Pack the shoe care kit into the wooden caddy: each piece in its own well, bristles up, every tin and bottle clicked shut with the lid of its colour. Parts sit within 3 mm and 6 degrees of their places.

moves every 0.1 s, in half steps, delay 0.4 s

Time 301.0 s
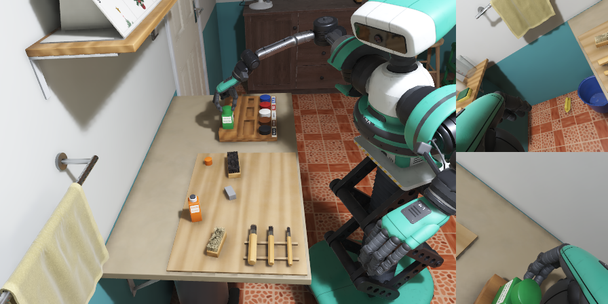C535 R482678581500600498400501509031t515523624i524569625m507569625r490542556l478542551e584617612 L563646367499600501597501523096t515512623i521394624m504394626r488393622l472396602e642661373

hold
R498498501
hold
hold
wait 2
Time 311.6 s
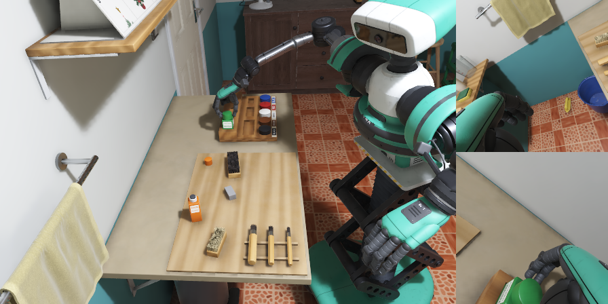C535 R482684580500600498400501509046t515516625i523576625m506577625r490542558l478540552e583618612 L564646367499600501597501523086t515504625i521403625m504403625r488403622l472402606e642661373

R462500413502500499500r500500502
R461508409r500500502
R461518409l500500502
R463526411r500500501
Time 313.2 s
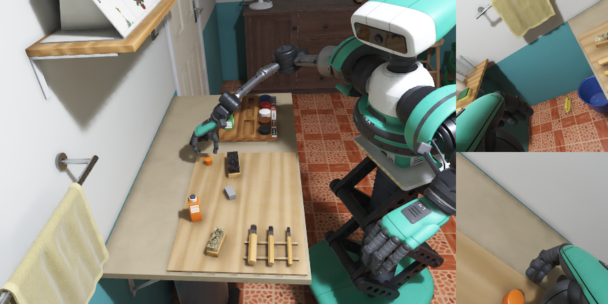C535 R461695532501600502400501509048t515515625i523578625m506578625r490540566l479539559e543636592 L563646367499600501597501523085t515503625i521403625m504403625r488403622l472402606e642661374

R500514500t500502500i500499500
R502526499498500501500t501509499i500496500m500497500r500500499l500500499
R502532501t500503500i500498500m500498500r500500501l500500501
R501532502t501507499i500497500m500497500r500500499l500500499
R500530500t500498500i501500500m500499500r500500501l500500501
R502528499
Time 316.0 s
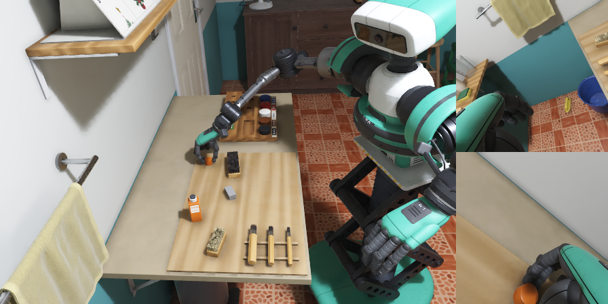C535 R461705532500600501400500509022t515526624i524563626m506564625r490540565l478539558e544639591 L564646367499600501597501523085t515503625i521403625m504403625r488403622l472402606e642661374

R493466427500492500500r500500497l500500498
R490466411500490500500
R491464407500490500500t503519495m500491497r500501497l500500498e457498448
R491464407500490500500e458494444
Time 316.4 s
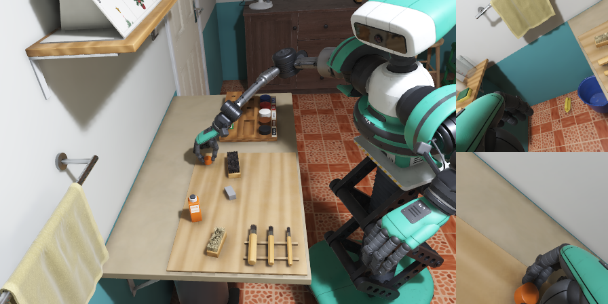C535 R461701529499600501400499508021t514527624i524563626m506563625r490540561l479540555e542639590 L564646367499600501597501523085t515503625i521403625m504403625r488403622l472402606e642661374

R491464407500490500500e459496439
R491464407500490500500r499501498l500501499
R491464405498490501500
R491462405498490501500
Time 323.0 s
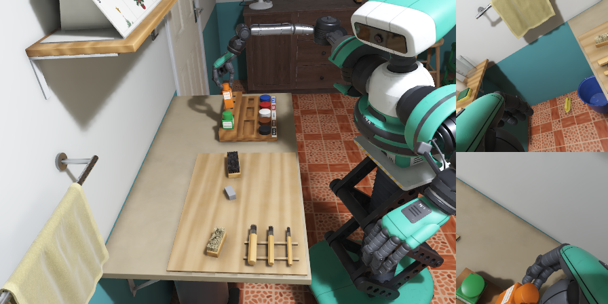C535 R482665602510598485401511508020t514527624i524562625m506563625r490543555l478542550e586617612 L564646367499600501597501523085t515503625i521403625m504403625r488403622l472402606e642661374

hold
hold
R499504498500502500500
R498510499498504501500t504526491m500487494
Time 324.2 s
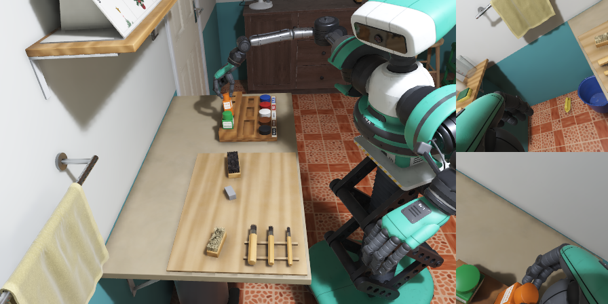C535 R481675604509598485401511510020t515527624i524562625m507563625r490543555l478542550e585618612 L564646367499600501597501523085t515503625i521403625m504403625r488403622l472402606e642661374

R509508487509500508500
R507512494
R503508497
hold
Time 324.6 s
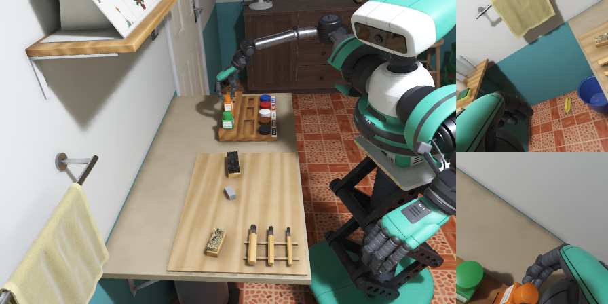C535 R483676601501600495401501511020t515527624i524562625m507563625r490543555l478542550e590615612 L564646367499600501597501523085t515503625i521403625m504403625r488403622l472402606e642661373

hold
R500514500
R500530500
R500532500
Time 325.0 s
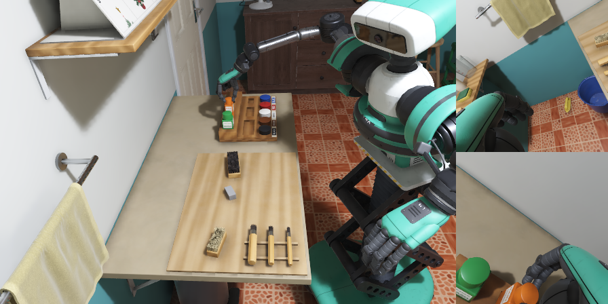C535 R483678600500600497401500511020t515527624i524562625m507563625r490543555l478542550e591615612 L563646367499600501597501523085t515503625i521403625m504403625r488403622l472402606e642661374

R500522500
R500512500
hold
hold
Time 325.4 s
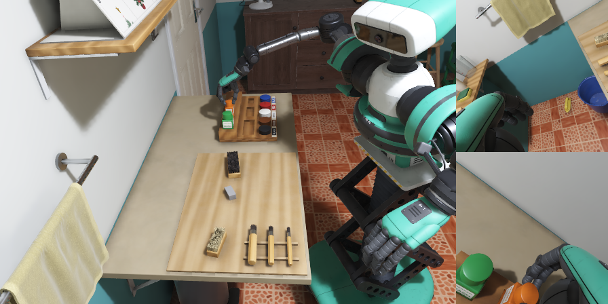C535 R483683600500600497401500511020t515527624i524562625m507563625r490543555l478542550e590615612 L563646367499600501597501523085t515503625i521403625m504403625r488403622l472402606e642661374

hold
R500502500t502520494i499490497m499490495
Rt501507498i500497499m500496498
Rt500499500i500501500m500501500
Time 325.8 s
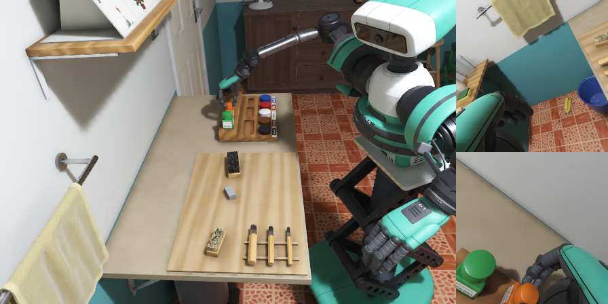C535 R483684600500600497401500511020t515527624i524562625m506563625r490543555l478542550e590615612 L564646367499600501597501523085t515503625i521403625m504403625r488403622l472402606e642661374

Rt500499500i499502500m500501500
Rt500499500i499502500m500502500
Rt500498500i500502500m500502500
Rt500495500i500506500m500506500r500499501l500499501
R499494498t501494500i500508500m500508500r500499502l501497503
R500482492t501497500r500499505l500499504e504506501
R501470481r500497505l501499506
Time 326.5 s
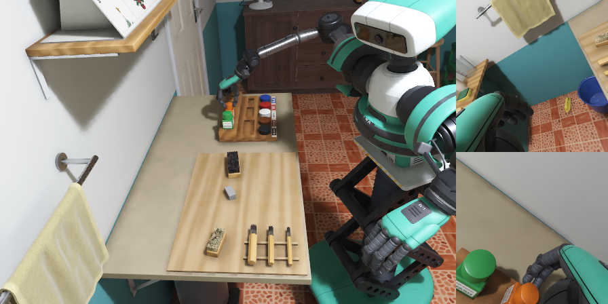C535 R484685600500600497401500511026t514524624i524565625m507565625r490543555l478542550e589615612 L564646367499600501597501523085t515503625i521403625m504403625r488403622l472402606e642661374

R500468458t500501500r500498506l501499505
R502470437r500500504l500500503
R501472420499500498500r500501503l500500502
R502472414r500500502l500500502
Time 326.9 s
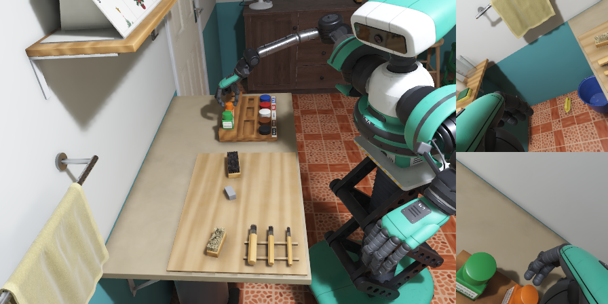C535 R483681598500600497401500511038t515520624i524572625m507573625r490541560l478540555e590616612 L563646367499600501597501523085t515503625i521403625m504403625r488403622l472402606e642661373

R501472418r500500502
R501474427
R501480441r500500501
R502486458
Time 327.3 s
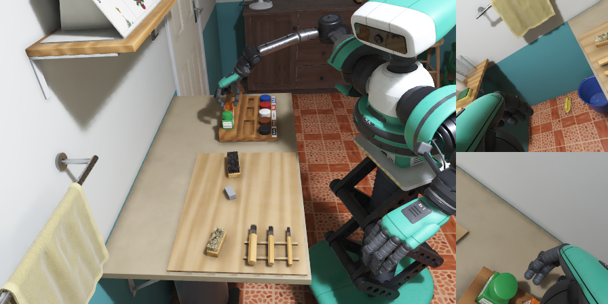C535 R484675583500600497401500511038t515520624i524573625m507573625r490541564l478540559e588616612 L564646367499600501597501523085t515503625i521403625m504403625r488403622l472402606e642661373

R501492477
hold
hold
hold
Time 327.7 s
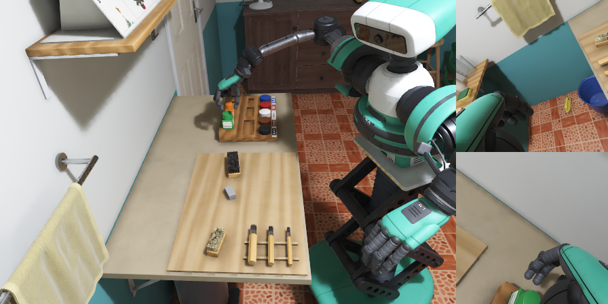C535 R484671570500600497401500511038t515520624i524573625m507573625r490540566l478539559e583617612 L563646367499600501597501523085t515503625i521403625m504403625r488403622l472402606e642661373

Rt500499500i500502500m500499500
Rt499492501i498510502m499491496
Rt500481502i496522502m498478480
Rt500473500i493525500m499472461
Rt500475497i494522496m501481456
Ri495512496m501493471
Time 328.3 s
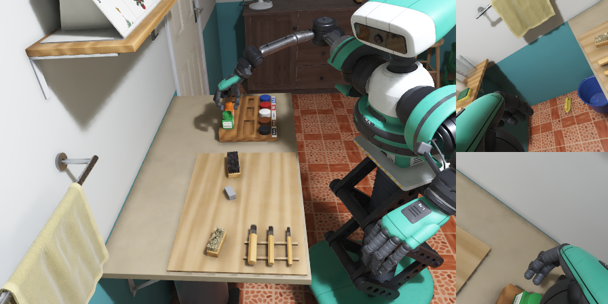C535 R484670569500600497401501511038t515520624i524574625m507573625r490540566l478539559e583617612 L564646367499600501597501523085t515503625i521403625m504403625r488403622l472402606e642661373

Rm501499490
Rt500498499m500500497
Rm500500498
hold
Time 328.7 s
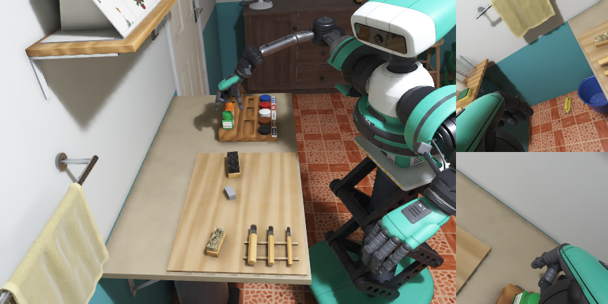C535 R484670569500600497401501511066t515492624i517601626m506544581r490540566l478539559e583617612 L564646367499600501597501523085t515503625i521403625m504403625r488403622l472402606e642661373

hold
hold
R500508479t500511502i500496501
R500520458500496500500t500516502i500490501
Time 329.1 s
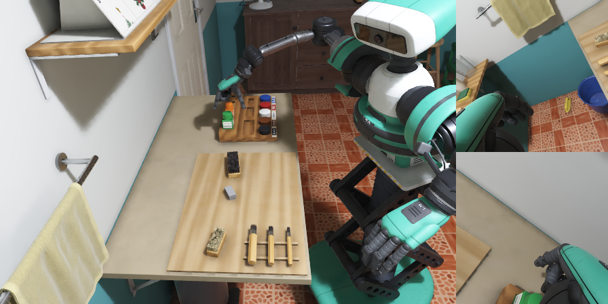C535 R484670569500600497401501511071t515488623i515603624m506544574r490540566l478539559e583617612 L564646367499600501597501523085t515503625i521403625m504403625r488403622l472402606e642661373

R500534435502494499500t500517501i500488500
R500542423502492499500t500512500i500492499
R502546414502492499500t500504500i500492499
R502548410502492499500t500504500
R504548407502490501500t500505500i500497500
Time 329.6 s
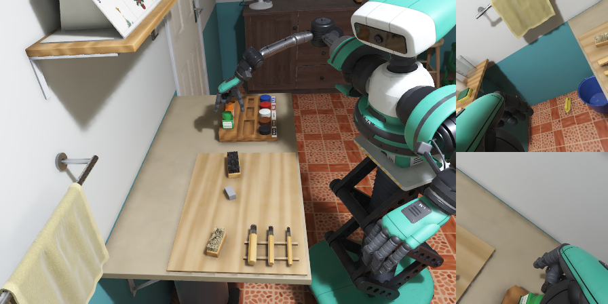C535 R484673563500600497400501509055t515499625i515595626m506544574r490540566l478539559e578619611 L564646367499600501597501523085t515503625i521403625m504403625r488403622l472402606e642661373

R504550409502490501500t501514499i501492500m500500498r500500499l501500499
R503546412502492499500t500502500i500496500m500499500r500499500l501500500e436534467
R501544420502492499500t500497500i500499500m500500501r500500501e439530464
R502532435502494501500i499503500m500500501r500500501
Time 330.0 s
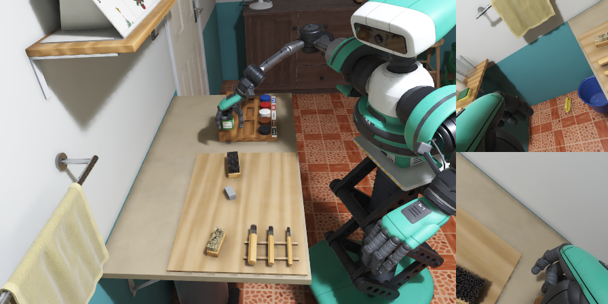C535 R484683545501600499400501503042t515508624i515586625m506544574r490540566l478539559e565626607 L564646367499600501597501523085t515503625i521403625m504403625r488403622l472402606e642661373

R503526453501496502500
R501512477500498500500t500499500
R500504494
hold
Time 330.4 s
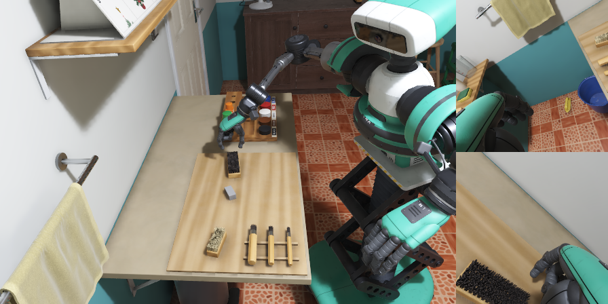C535 R485693527501600501400501497036t515512624i515582625m506543574r490540566l479539559e553632600 L563646367499600501597501523085t515503625i521403625m504403625r488403622l472402606e642661373

hold
R500518500
R502536499
R502544499499498502500
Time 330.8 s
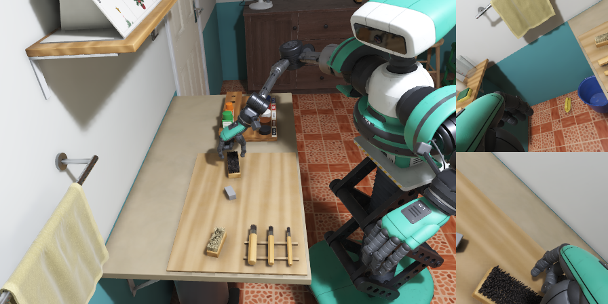C535 R485695522501600501400501495039t515510624i515584625m506544574r490540566l479539559e551634598 L564646367499600501597501523085t515503625i521403625m504403625r488403622l472402606e642661373

R502538499
R502524499
R500508500
hold
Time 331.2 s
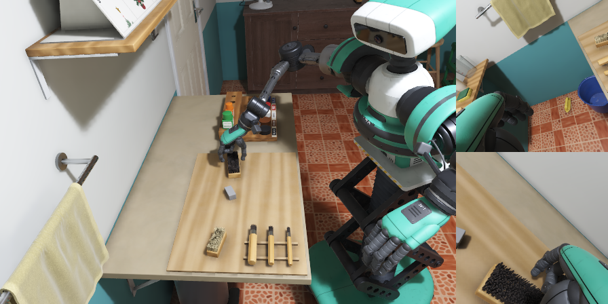C535 R485701522500600501400500495039t515510624i515584625m506544574r490540566l479539559e550636598 L563646367499600501597501523085t515503625i521403625m504403625r488403622l472402606e642661373

hold
Rt500503500i500497500
Rt500505500i500495500
Rt500505500i500495500
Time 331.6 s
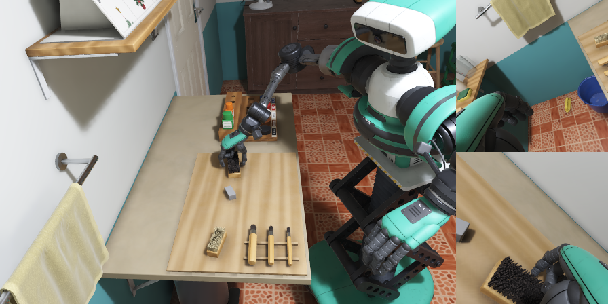C535 R485705522500600500400500495039t515510624i515584625m506544574r490540566l479539559e550637598 L564646367499600501597501523085t515503625i521403625m504403625r488403622l472402606e642661373

Rt500504500i500495500
Rt500503500i500495500
Rt500503500i500495500
Rt500504500i500495500
Rt500499500i500495500
Rt500504500
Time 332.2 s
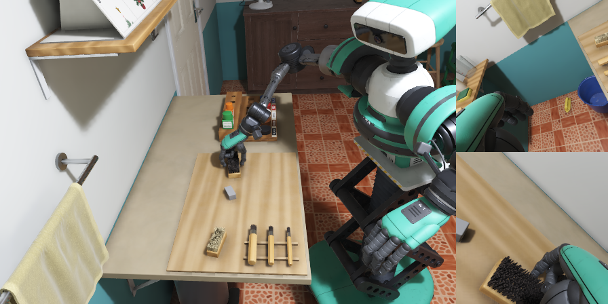C535 R485705522500600500400500495031t515515624i515578625m506544574r490540566l479539559e551637598 L564646367499600501597501523085t515503625i521403625m504403625r488403622l472402606e642661373

Rt501512498i501488498m500500497r500500497l500500498
Rt502522496i503482496
Rt502523495i503480495m500500497r500500497l500500497
R501496502t502523495i503478494m500500497r500500497
R503482510500502500500m500500497r500500497l501501498
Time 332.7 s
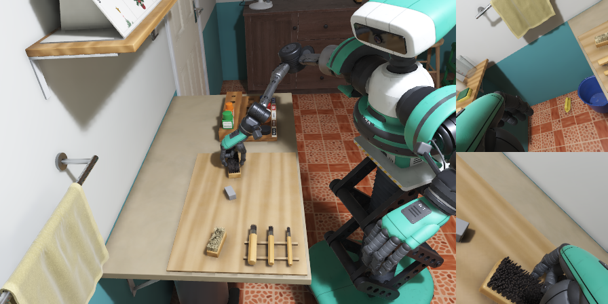C535 R485704522500600500400500495027t515516624i515573625m506544574r490540566l479539559e551637598 L563646367499600501597501523085t515503625i521403625m504403625r488403622l472402606e642661373

R507466525m500500497r500500497l501501498
R516458554501504502500m500500497r500500497l501501498
R521456579501504504500
R526456595503506503500m500500497r500501497l500500498
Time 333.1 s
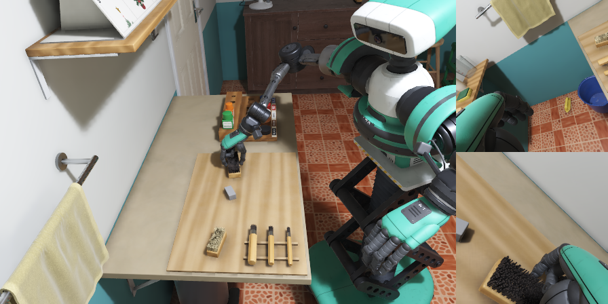C535 R485703523500600500400500495025t515518624i516573625m506544569r490540562l479540556e551636598 L563646367499600501597501523085t515503625i521403625m504403625r488403622l472402606e642661373

R527458598503506503500
R528462600501506502500m500500497l500500498
R528468602501506502500
R529476606503506503500m500501498r499501499l500501499
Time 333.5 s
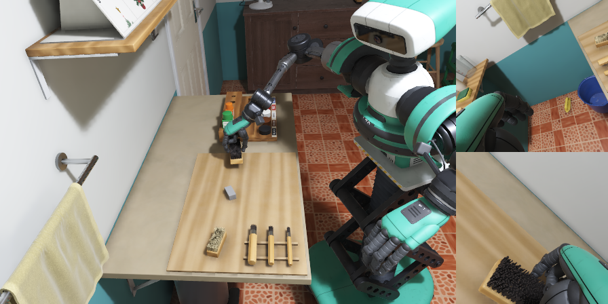C535 R490694538497600501400497498025t515518624i516573625m506544566r490540559l479540554e564627607 L563646367499600501597501523085t515503625i521403625m504403625r488403622l472402606e642661373

R531484605503506503500e595456505
R530492608501506504500e591462498
R527500607501506504500r500501499l500501499
R526518595502506501500
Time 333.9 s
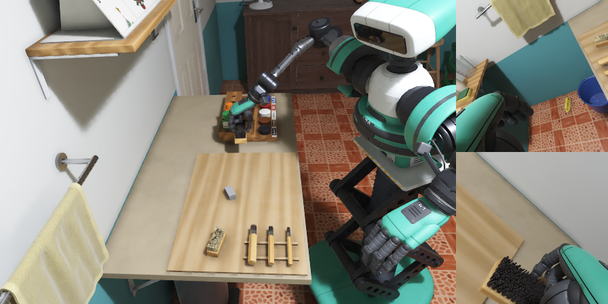C535 R495688560495600503400495503025t515518624i516573625m506544563r490541557l479541552e585616612 L563646367499600501597501523085t515503625i521403625m504403625r488403622l472402606e642661373

R520534575502506501500
R511544545
R505544517
R501528502
